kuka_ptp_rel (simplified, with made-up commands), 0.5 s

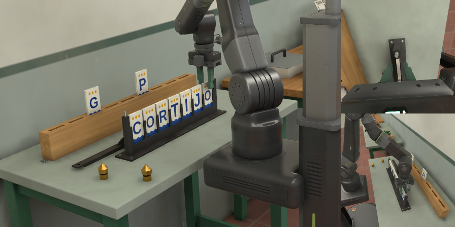R joints 27 31 97 0 52 -117, 416 -255 120, 0 0 -100, -100 0 0, 30. Torso joints 452. Base. Camera -732 1320 671, 61 -73 -32, -78 -62 -7

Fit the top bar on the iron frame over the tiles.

PTP_REL {A1 -6.67, A2 -6.49, A3 -0.18, A4 -0.01, A5 6.67, A6 6.69}
